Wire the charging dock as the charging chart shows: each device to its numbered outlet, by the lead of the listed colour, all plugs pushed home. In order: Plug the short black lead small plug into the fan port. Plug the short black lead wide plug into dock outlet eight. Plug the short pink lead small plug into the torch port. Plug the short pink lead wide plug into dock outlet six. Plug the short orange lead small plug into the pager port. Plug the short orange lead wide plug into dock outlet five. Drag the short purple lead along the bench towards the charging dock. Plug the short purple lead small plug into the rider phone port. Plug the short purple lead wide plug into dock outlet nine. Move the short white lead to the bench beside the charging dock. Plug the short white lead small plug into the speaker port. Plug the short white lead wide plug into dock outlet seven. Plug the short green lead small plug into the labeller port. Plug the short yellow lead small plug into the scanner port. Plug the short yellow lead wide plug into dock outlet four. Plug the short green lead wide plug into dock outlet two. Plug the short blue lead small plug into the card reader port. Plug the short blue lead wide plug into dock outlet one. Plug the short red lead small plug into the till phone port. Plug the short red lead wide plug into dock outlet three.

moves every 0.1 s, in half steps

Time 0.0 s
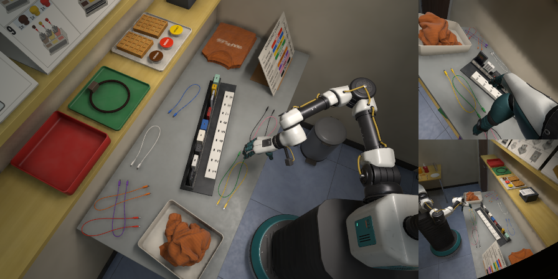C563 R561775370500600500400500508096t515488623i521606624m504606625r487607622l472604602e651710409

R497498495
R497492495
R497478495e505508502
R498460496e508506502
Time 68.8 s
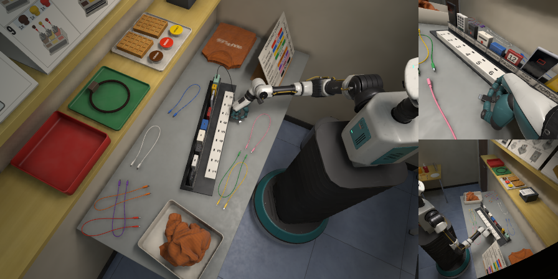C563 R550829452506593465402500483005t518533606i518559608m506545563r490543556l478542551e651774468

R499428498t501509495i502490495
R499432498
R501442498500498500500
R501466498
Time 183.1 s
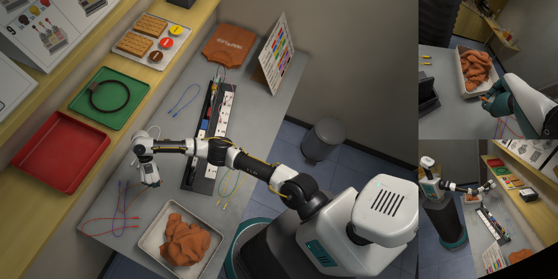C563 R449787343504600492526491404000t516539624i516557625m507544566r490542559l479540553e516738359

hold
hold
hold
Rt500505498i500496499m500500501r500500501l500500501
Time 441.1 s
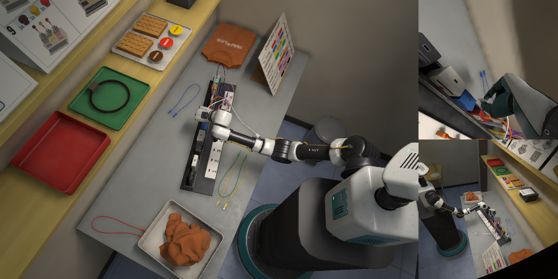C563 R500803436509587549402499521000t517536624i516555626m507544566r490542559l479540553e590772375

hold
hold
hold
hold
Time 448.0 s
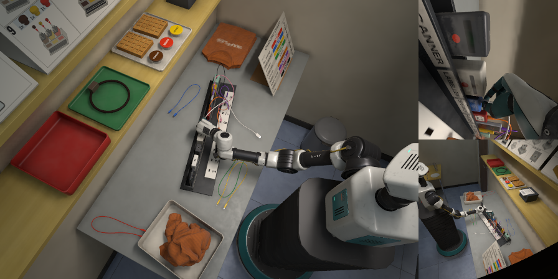C563 R500813434504561579402486516000t515538624i516554625m507545563r490543556l478542551e596780366

R504512496521504498500
R503514494520504499500
R504514498507502501500
hold
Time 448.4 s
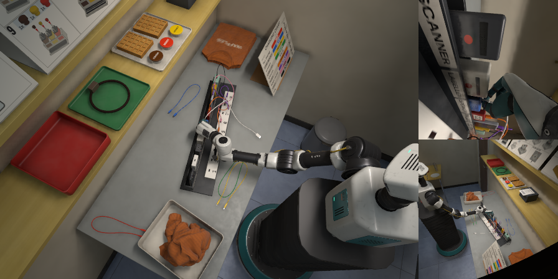C563 R500813434505553585403484516000t515538624i516554625m507545563r490543556l478542551e596779366

R506510500497500500500
hold
hold
R506506500
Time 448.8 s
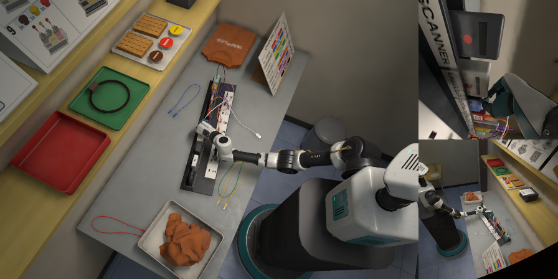C563 R500813434505553585403484516000t515538624i516554625m507545563r490543556l478542551e596780366

R506502500
R506498500
R504496498
hold
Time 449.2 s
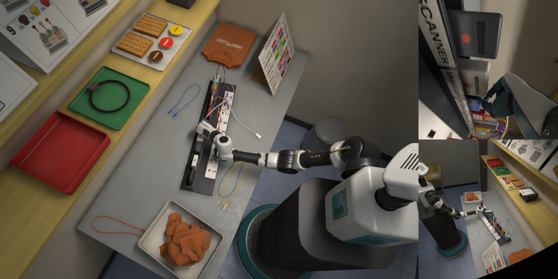C563 R501813434505554584403484516000t516538624i516554625m507545563r490543556l478542551e596780366

hold
hold
hold
hold
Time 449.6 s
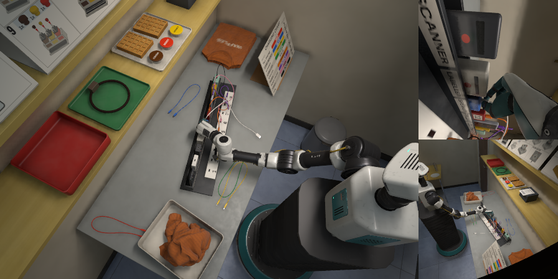C563 R501813434505554584403484516000t516538624i516554625m507545563r490543556l478542551e596780366

Rt503510497i502489496
Rt499500500i500499500
Rt500498500i500502500
Rt500496500i499504500
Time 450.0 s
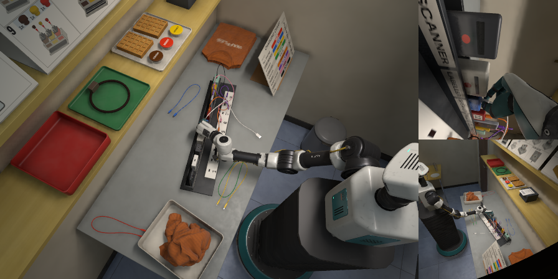C563 R501813434505554584403484516000t516537624i516556626m507545563r490543556l478542551e596780365

Rt501489500i499511499m500500502r500499502l500499501
Rt500490500i499512499m500499505r500500504l500499504
R501494499t499494500m500499504r500499504l500499503
Ri500503500m500499507l501499505
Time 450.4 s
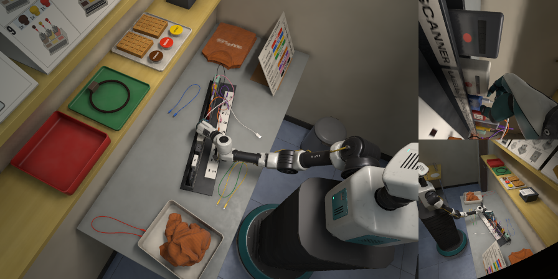C563 R501813434505554584403484516014t516527624i515567625m507544567r490543560l478540554e596780366

R501492499r500497504l500500503
R501490499m499500505r500498504l500500503
R501490499r500499504l500500502
Rm500500502r500500502
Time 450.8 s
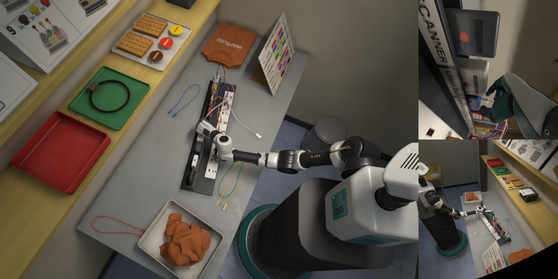C563 R501812434505554584403484516014t515527624i515568625m506543573r490540564l478540558e596780366

Rr500500502
Rl500499501
hold
R501492493
R499472477501502501500l501500501
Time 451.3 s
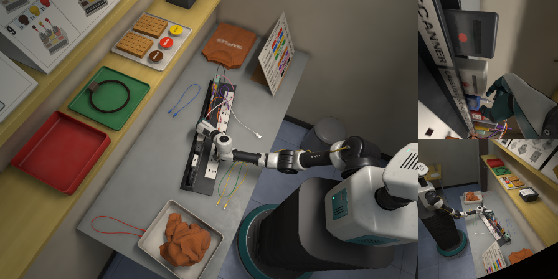C563 R501812434505554584403484516014t515527624i515567625m507543574r490540566l478539559e596780365

R499446460504504501500
R497420453504506501500
R497404456506504503500
R498402468504504504500
